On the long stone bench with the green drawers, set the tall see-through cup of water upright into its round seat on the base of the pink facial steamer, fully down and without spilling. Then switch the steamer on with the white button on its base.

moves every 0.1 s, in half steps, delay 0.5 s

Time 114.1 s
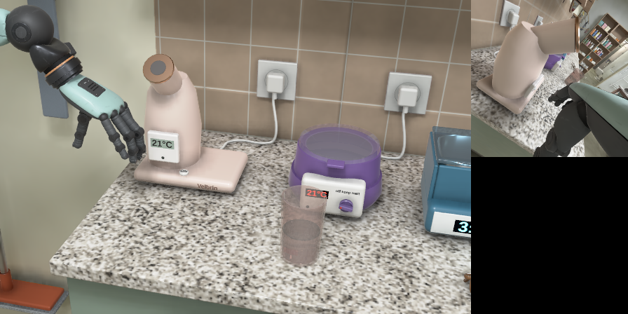C528 R446624490500600500598500478096t515488623i526605624m505606625r484606622l460602603e384555435

hold
R505496497500498500500t500501500i500499500m500499500r500499500l500499500
R514490488500492500500r500499500l500499500
R528484478500484500500t500503501i500497501m500497500r500497500l500498501
R543476467500478500500t500503501i500497501m500499500r500499500l500501500
R551472461500474500500t500504501i500496501m500497500r500497500l500499501
R557472460500472500500t500504501i500498500m500499500r500497500l501497502
R561474462502470499500t500501500r500499500l500501500
R559476466502472499500t500502500i500498500m500497500r500498500l500499500
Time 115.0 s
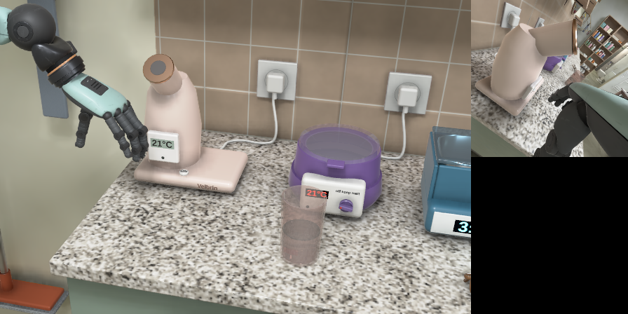C528 R448622488500600500598500483096t515489623i526604625m505605625r484605622l461601603e384555433

R557482467502472499500t500504501m500498500r500496500l501497501
R562484471502472499500t500514502i500493501m500496500l501497502
R562486471502474499500t500502500i500498500m500498500r500499500
R548490478502480499500t500497499i500501500m500499500r500499500
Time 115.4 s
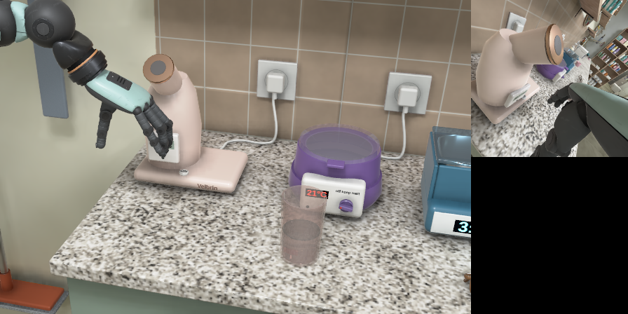C528 R460616480499600500600501503093t515494625i525600626m505603625r484601622l461599605e378555425

R530494484500486500500t500501500i500499500m500498500
R515498494t500497499i500501499m500499500
Rt500504500i500498500m500498500
Rt500497499i500501500
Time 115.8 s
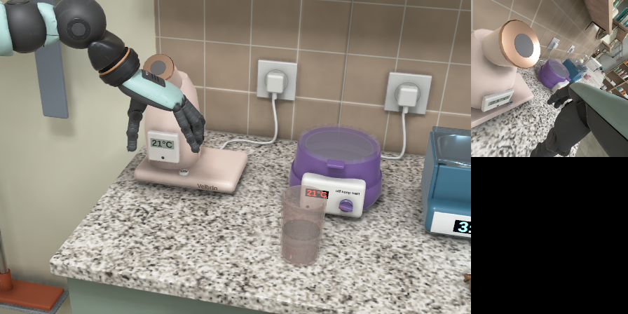C528 R474612473499600500597501524081t515502626i525595626m505600625r485598622l462595607e373554427

hold
hold
B503497503
Rt500499500 B509492509
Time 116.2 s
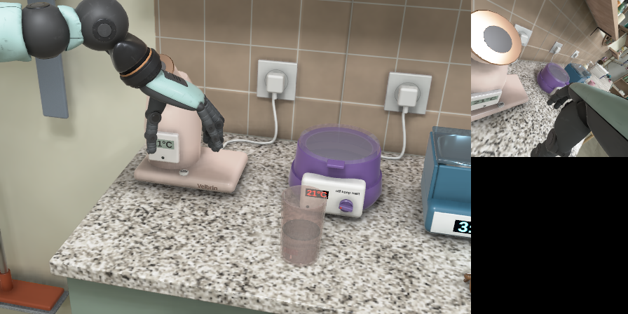C528 R480611470500600500595500533082t515499625i525596626m505598625r485597622l462596606e377555432

B517485516
B524479522
B530474528
B535470533
B541465538
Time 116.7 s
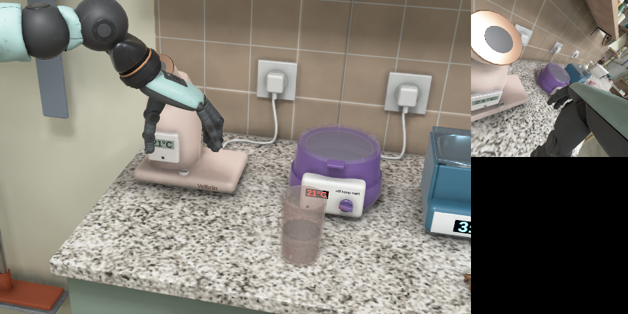C528 R480611470500600500594500533084t515497624i525596626m505597625r485597622l462596606e377555431

B545462542
B548460545
B550458547
B551458547
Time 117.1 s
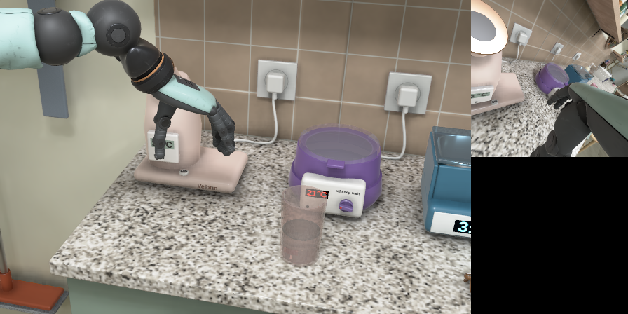C528 R485611465500600500592500539085t515497624i525596626m505597625r485597622l462596606e385555420

B551458547
B551458547
B548460545
B544463542
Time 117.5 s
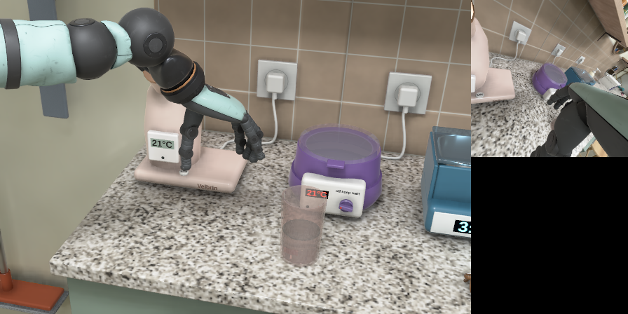C528 R496611458500600500586500550085t515497624i525596626m505597625r485597622l462596606e403555400

B540466538
B536470533
B530474528
B523479522
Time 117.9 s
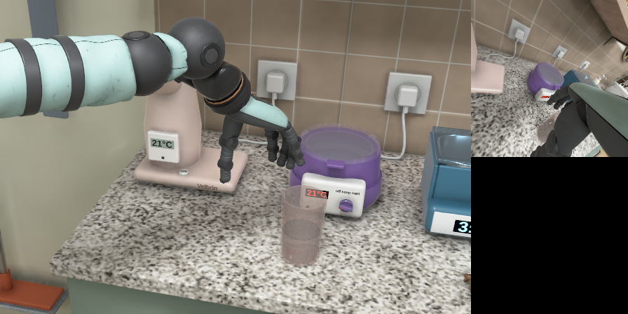C528 R511611451500600500578500563085t515497624i525596626m505597625r485597622l462596606e427555380

B516485516
B510492509
hold
hold
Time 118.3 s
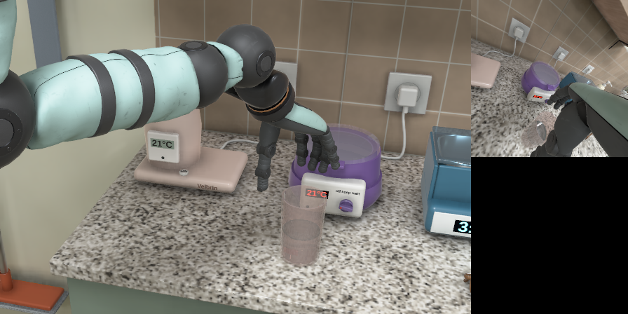C528 R523611447500600500570500571085t515497624i525596626m505597625r485597622l462596606e448555367

hold
hold
hold
R501510502t500501500m500499500r500499500
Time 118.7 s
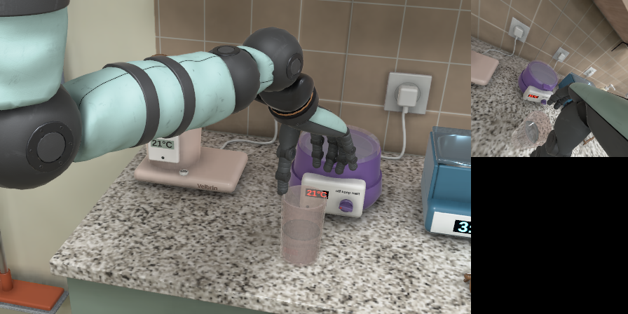C528 R528611446500600500566500575085t515497624i525596626m505597625r485597622l462596606e457555362

R503522505t500505501i500499500r500497500l500498501
R505532507t500501500i500500499m500499500r500499500l500501499
R503540505i500499500r500498500l500499500
R501544502t500504500i500498500m500498500l500498501
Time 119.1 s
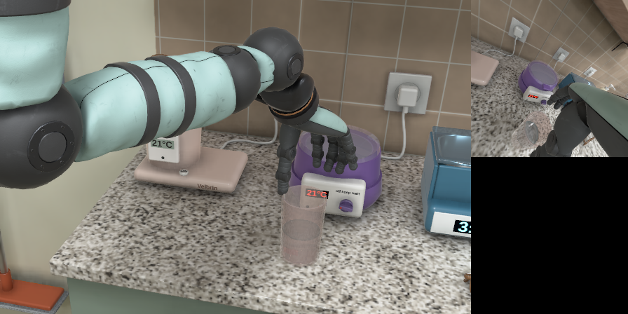C528 R528611446500600500566500575085t515497624i525596626m505597625r485597622l462596606e457555362

R500542500t500500499
R500534500t500501500i500499500m500499500r500499500
R500526500t500507500i500496500m500497500r500499500
R500514500t500501500i500499500m500499500
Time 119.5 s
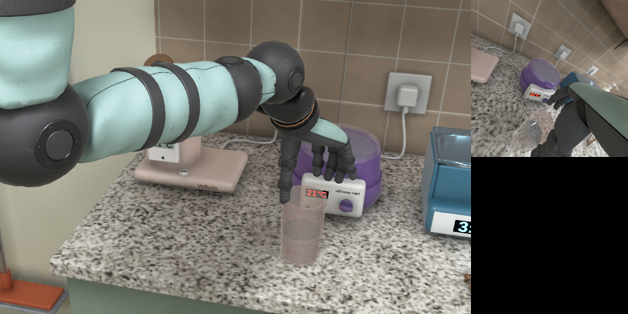C528 R529617447500600500566500575082t515499625i525596625m505596625r485596622l462595607e458555363

Rt500499500m500499500
hold
Rt500504500i500497500m500496500r500496500l501497501
Rt500509500i499493500m500493500r501493500l501494502
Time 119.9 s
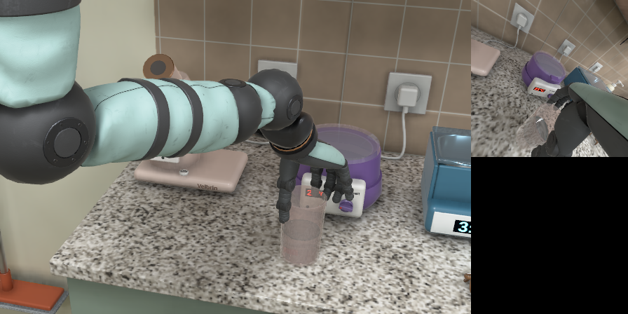C528 R529625447500600500566501575079t515500624i525594626m505595625r485594622l462593608e460555364

Rt500510500i499490500m500490500r501490500l502491502
Rt500502500i500499500m500499500r501494500l501494501
Rt500507500i500498500m500499500r500496500l501496500
Rt501515499i500494500m500498500
Rt501519499i499491500m500496500
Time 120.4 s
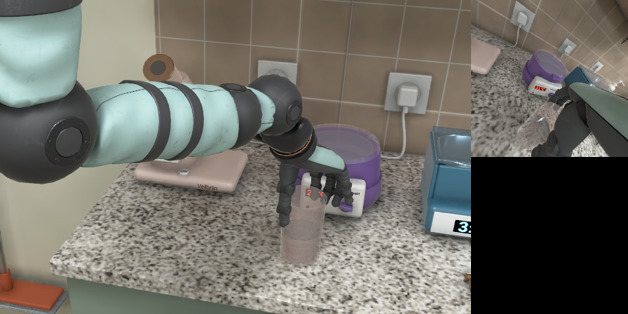C528 R529626447500600500566500575075t515502625i525592626m505592625r485593622l462592608e460555365

Rm500495500
Rt501518498i499487499m500491499r500497500l501497500
Rt501518497i499486499m500490499r500496500
hold
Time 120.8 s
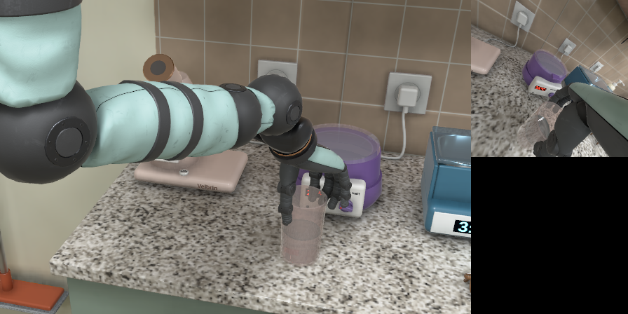C528 R529626447500600500566500575063t515509625i524587626m505587625r486584622l464583610e460555365

hold
hold
R500486500t502518498i499489500m500493499
R500470500
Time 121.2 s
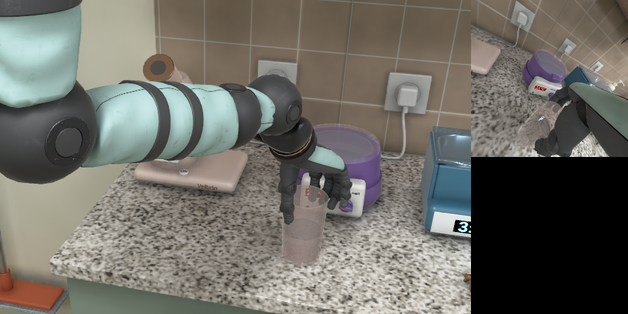C528 R529626447500600500566500575059t515512625i524587626m505587626r486582622l465582610e460555365

R497454507t502517498i499490499
R493444515i499489499
R491454519t502518498
R491470519
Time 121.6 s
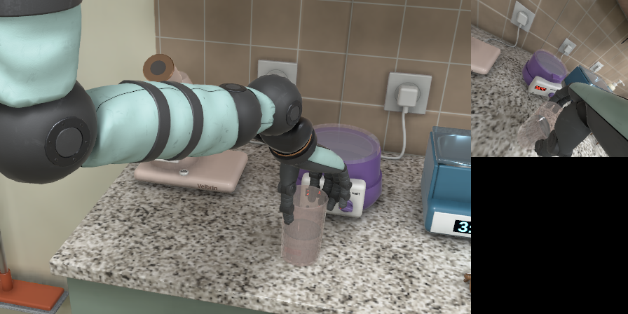C528 R529626447500600500566500575059t514511624i524585625m505586626r486579622l465580610e460555364

R495486511
R498496504
Rt502517498i499490500
hold
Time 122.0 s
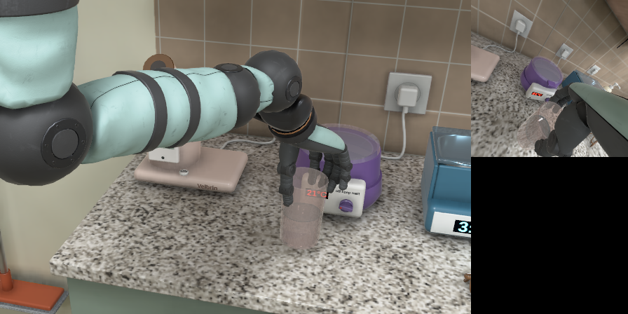C528 R528617449500600500566500575059t515511624i524585625m505586626r486579622l465580610e459555364

R500498503
R495498511500496500500
R491500521500490500500
R482500537500482500500t501519498i499489499
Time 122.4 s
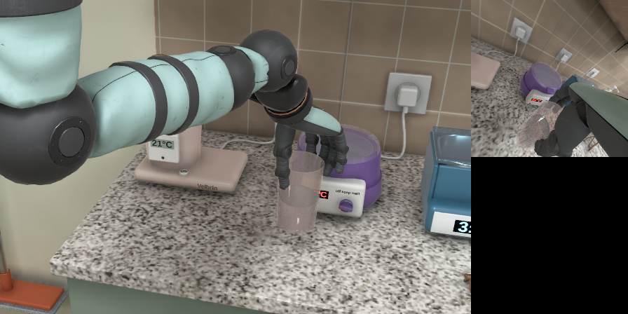C528 R527613451500600500566500575059t515511624i524585625m505586626r486579622l465580610e460555364

R472498551500476500500
R464498567500470500500
R460500575500466500500
R459498578501466502500t502518498
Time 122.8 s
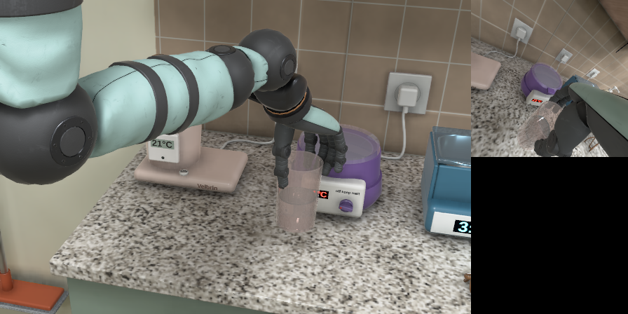C528 R526613452500600500565500576059t515511624i524585626m505586626r486579622l465580610e460555365

R459498578501466502500
R458498579501464502500t502517498i499490500
R458498579501464502500
R459498578501464502500
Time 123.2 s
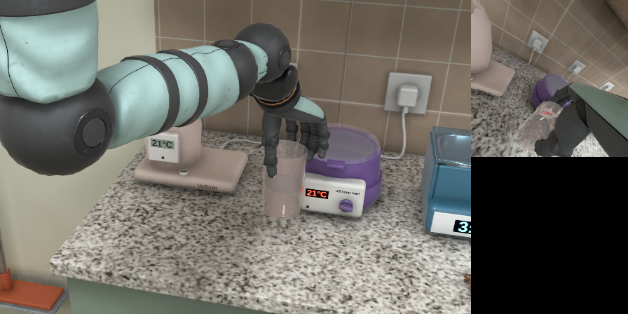C528 R520613463500600499551501586059t515511624i524585625m505586626r486579622l465580610e464555369

R459500578502466499500
R461502574502472499500
R464504567501480502500
R472506557t501518498i499489499
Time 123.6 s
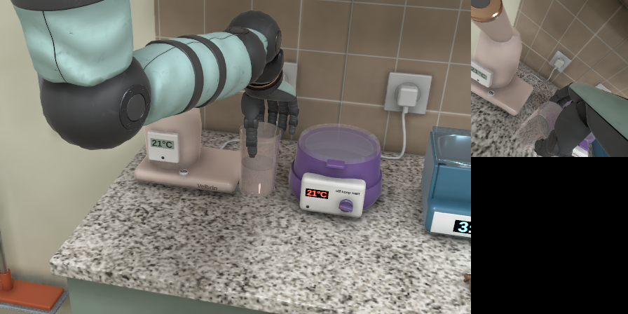C528 R509613483500600499522501598059t515511624i524585626m505586626r486579622l465580610e472553384

R476510546500498500500
R485514528
R495516513
R498516504
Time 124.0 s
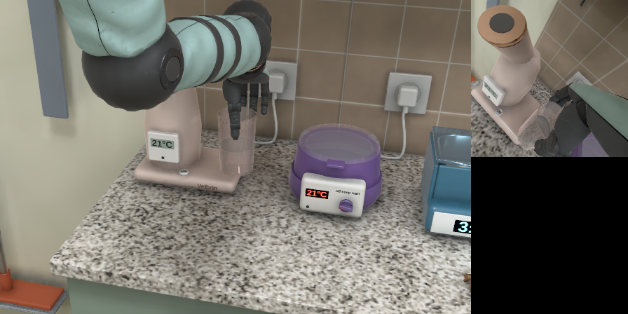C528 R501614497500600500500500600059t515511624i524585626m505586626r486579622l465580610e476550395

R498512501
R500506500t502517498i499490499
hold
hold
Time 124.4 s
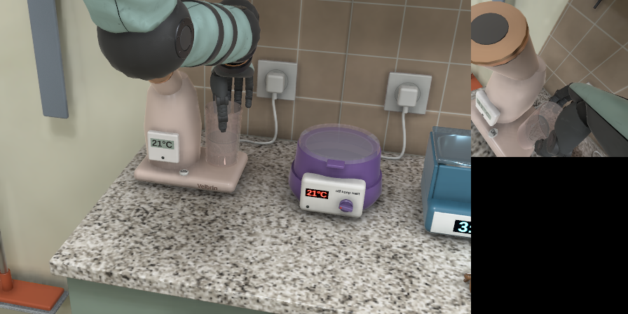C528 R496616508500600499496501600059t515511624i524585625m505586626r486579622l465580610e478546405

Rt501508499i500495500m500497499
Rt499500500i500500501m500500501
Rt500499500i500501500m500501500r500501500l500501500
R500502500
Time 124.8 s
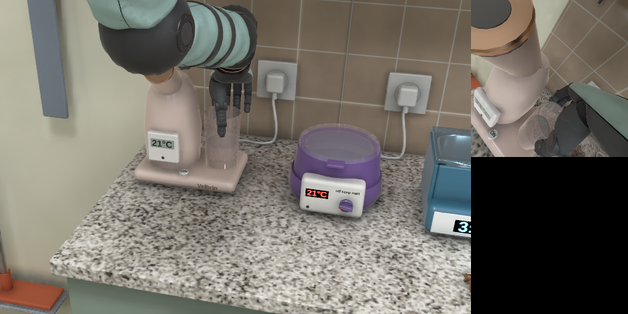C528 R496619508500600500496500600059t515511624i524585625m505586625r486579622l465580610e478546406

Ri500501500m500501500r500502500l500502500
Rt500499500i500501500m500502500r500502500l500502500
Rt500495500i500505500m500505500r499506500l499505500
Rt500490500i501508500m500508500r499512500l498508499
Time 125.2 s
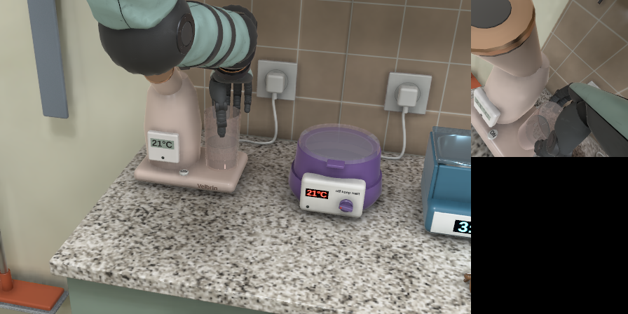C528 R496619508500600500496500600061t515510624i524586625m505586625r486579622l465580610e478546406

Ri501508500m500507500r499512500l498508499
Ri500503500m500504500r499508500
Rm500501500l499504499
hold
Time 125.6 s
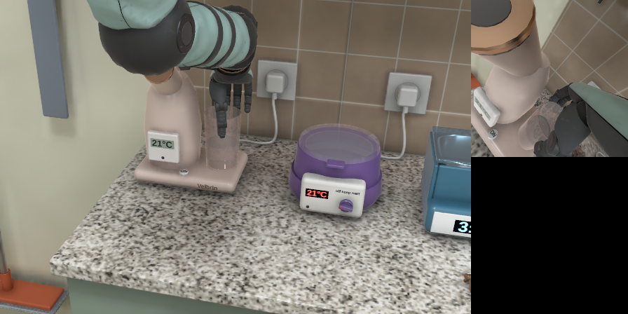C528 R496619508500600500496500600063t515509624i524587625m505588626r486581622l465582610e478546406

R500492500t500499500i500501500r500502500l499503499
R500480500
R502464499t500497500i500503500m500502500r500503500l499503499
R500448497
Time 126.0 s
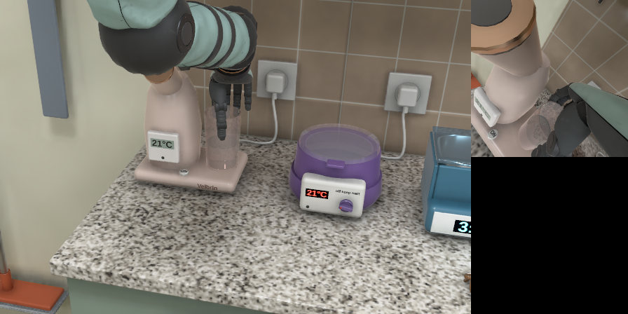C528 R496619508500600500496500600081t515499624i525595626m505595626r485594622l463591608e478546406

R500446490501500502500t501497500i500503500m500503500r500503500l499503499
R500456476502500503500
R501474453503498505500t500498500i500502500m500503500r500502500
R503490432506498505500t500499500
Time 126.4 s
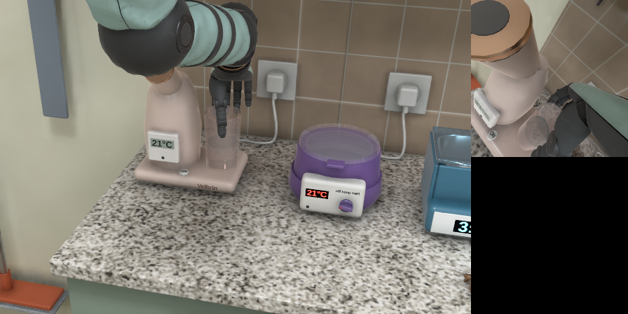C528 R496617508500600500496500600082t514498624i525595626m505596626r485596622l462594607e478546405

R502502413509500509500t500498500i500501500m500502500r500502500l500501499
R499510405510500510500i500501500
R493518407509500509500t500497500i500503500m500503500r500503500l499503499
R481528411509498509500l500501500
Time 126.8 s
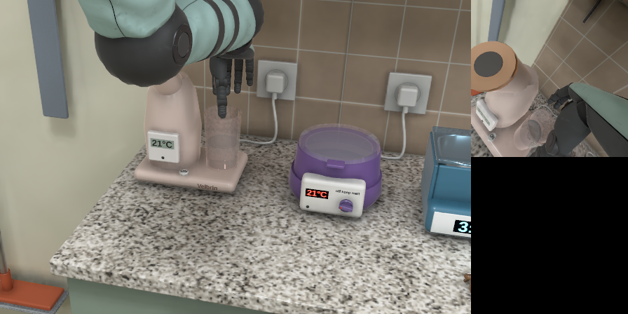C528 R496606506499600501496499600089t515495624i525599625m505598626r485599622l461597606e477548401

R474536418509498509500t500498500i500502500m500503500r500503500
R472540429509500509500t500498499i500502499m500503499r500503500l500502499
R476534446507500507500t500498499r500503500
R483524463505500504500m500502500
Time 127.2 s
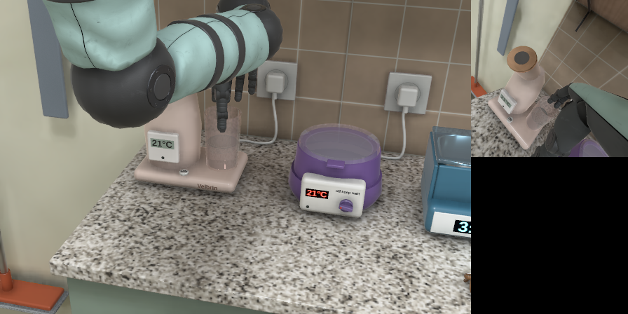C528 R496606488494600507496493600093t515492624i525601625m505601626r484601622l461598605e474553385

R491512480
R494506492
hold
R501500502
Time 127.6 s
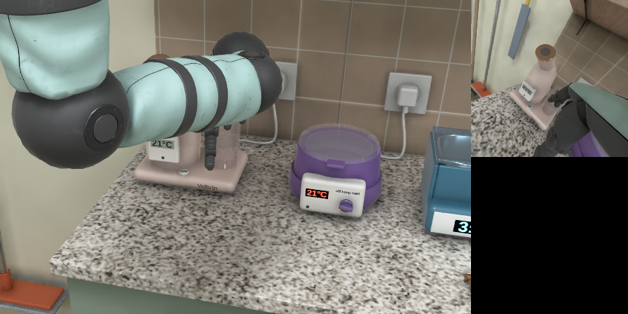C528 R491613470487598514496485599096t515489623i526603625m505604625r484605622l461599605e464555370

hold
Rt505502501i501506498
Rt535522502i501514495m500508499r500503499l500501499
Rt558554489i503528485m500521495r499512496l499505497
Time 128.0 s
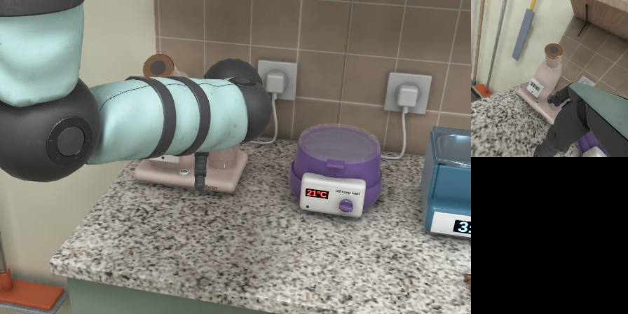C528 R488616464486598516496483598096t515488623i525601626m505606625r484606622l460601604e460555366

Rt553581469i504532479m500538483r497527486l497513491
Rt515588454i503528478m500535480r497531480l497515488
Rt487564463m500519488r498520486l497514487
Rt478534481i501506493m500508493r499510491
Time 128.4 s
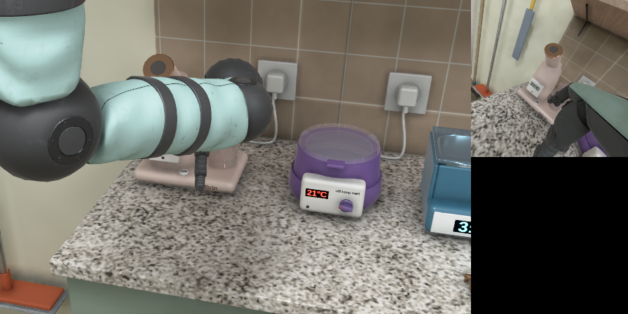C528 R488616464486598516496483598096t516488623i526602626m505606625r484606622l460601604e461555366

Rt489509496i500499500m500501499
Rt494498506i499492508m500476515r501492507l499502497
Rt491490513i498481515m500419515r505446521l505480512
Rt482484516i497477517m500395475r509404496l513437508
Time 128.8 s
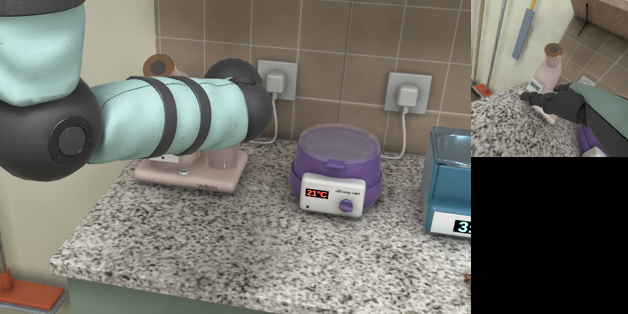C528 R488616464486598516496483598046t578581586i530638603m505647608r481637606l458613595e461555366

Rt476484512m500422445r507411454l516421474
R500500500501500502500t482488506i499491505r503453441l511445451
Ri499492503l503481460
Rt497496501m500500493
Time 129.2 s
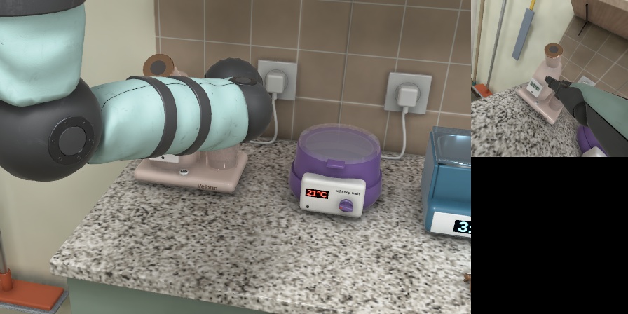C528 R488616464486598516496483598027t561599578i530639602m505644610r480640603l457617591e461555366

Rt498497501m500501494r500501494l500500495
R498506504t499498500i500499501l500501496
R495514513
R492526527
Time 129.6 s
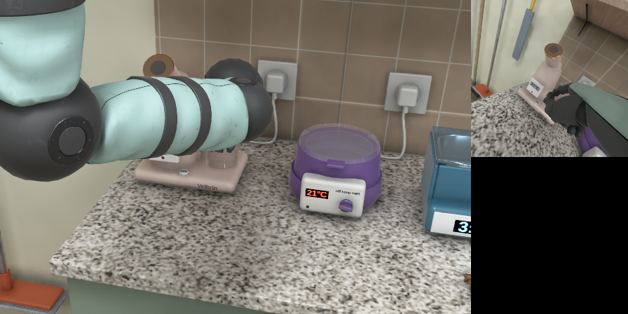C528 R488616464485598516496483598000t537582594i527616619m505539574r489537574l474536573e461555366

R488542542
R485552555
R483556559
R484556550
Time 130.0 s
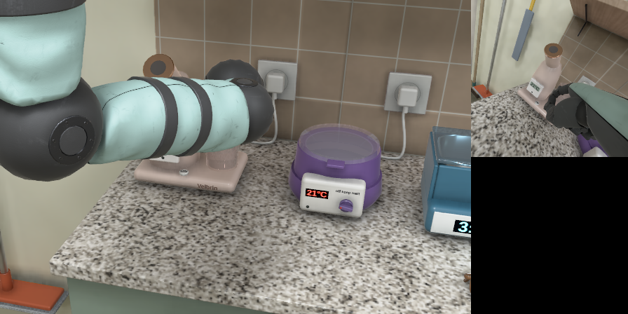C528 R488617465485597517496483598000t533578595i526610621m505540565r489538559l473535556e461555366

R487554534
R491548519
R494538509
R497530502
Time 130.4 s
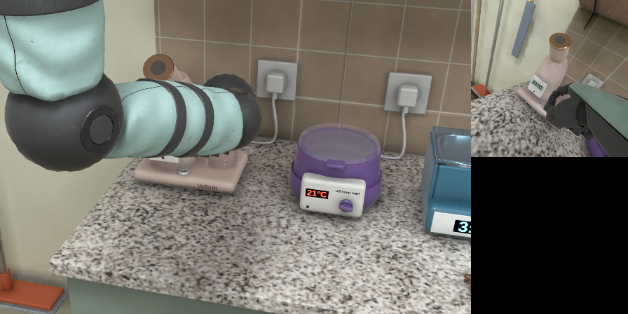C528 R485625473485597516496483598000t533578595i526610621m505540564r489538559l473536554e465555371

R499522498
R502516499
R500516497
R499512496
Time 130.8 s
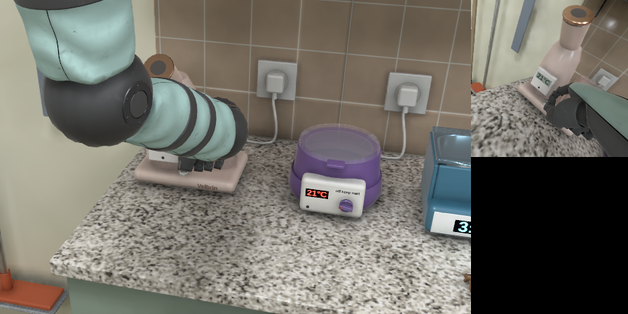C528 R482637482485597516496483598000t533578595i526610621m505540564r489538559l473536554e470554381

hold
Ri500497501
hold
Ri500496501
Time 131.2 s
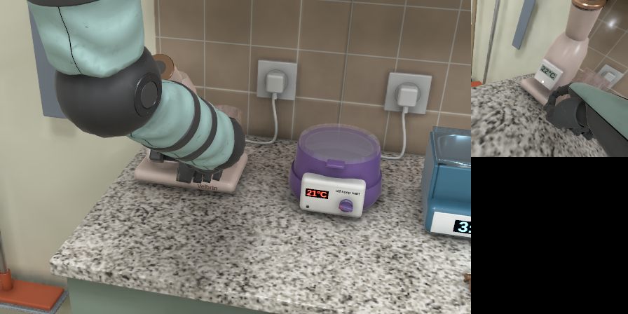C528 R482643482485597517496482598000t533578595i527611621m505540564r489538559l473536554e472553384

R500498497i500496502
R502482499i500495502
R503464493
R504448485
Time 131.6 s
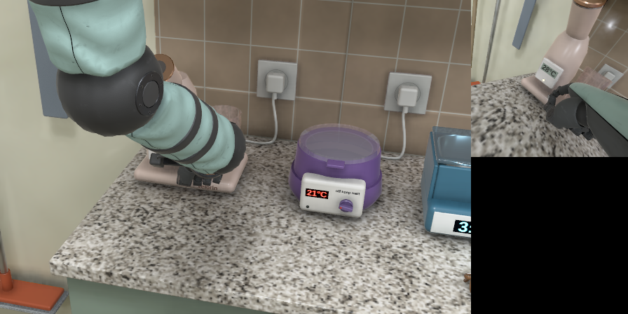C528 R482643482485597518496481598000t533578595i527612620m505540564r489538559l473536554e472553384

R507440468i500501500
R510438444i500502499
R510440427
R509442425
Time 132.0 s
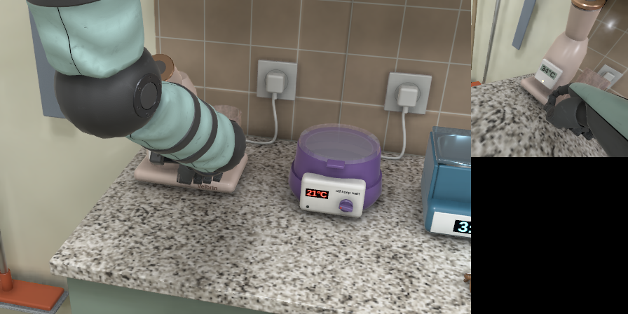C528 R482642482485597517496482598000t533578595i526610621m505540564r489538559l473536554e471554383

R509450440i500501500
R506466457
R503482476
R501494492
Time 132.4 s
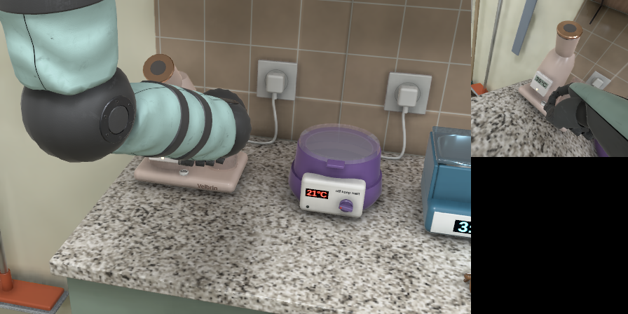C528 R484629474485597517496482598000t533578595i526609622m505540564r489538559l473536554e465555372

R502498499
hold
hold
Rt500499502m500500501
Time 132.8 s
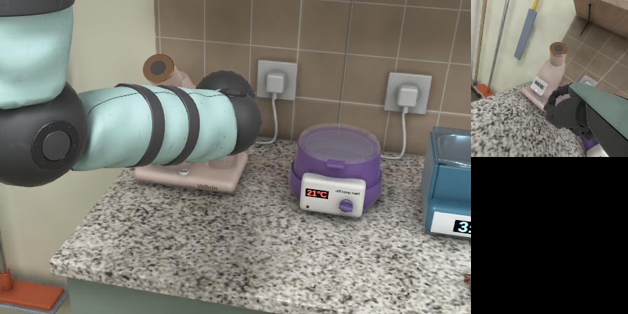C528 R486618461485597517496482598000t533578595i526610621m505540564r489538559l473536554e458555363

Rt498485515i500499501m500498511r500498505l500500501
Rt493454530i500497502m500511540r501498527l501496514
Rt488427528i499495503m500542557r499520555l499507541
Rt485430513m500565546r496556556l493540552
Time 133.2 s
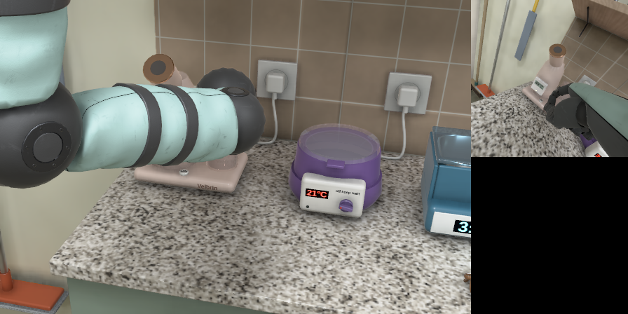C528 R486617460485597517496483598000t533578595i526610621m505540564r489538559l473536554e457555363

Rt488453499m500555520r495568533l486568532
Rt493477495r496548508l489554509
Rm500510499
Rr499508499l498507497
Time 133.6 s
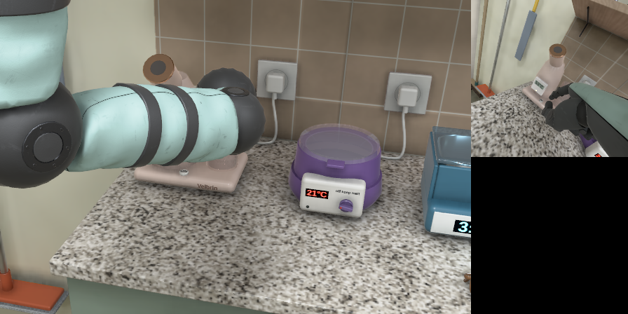C528 R486617460485597517496483598009t529550618i526609623m505541592r490533576l474532563e457555363

Rl499506497
hold
hold
hold
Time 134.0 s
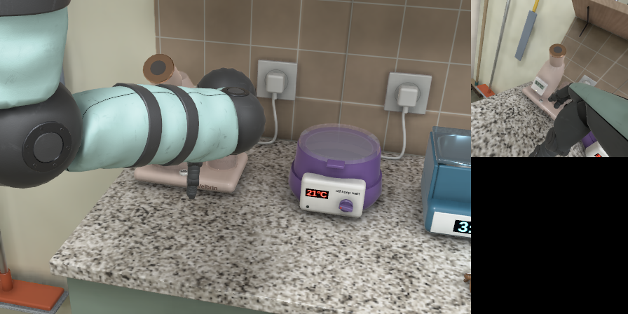C528 R486617460485597517496483598096t516492624i526605624m505603626r485599623l462592607e457555363

hold
hold
hold
hold
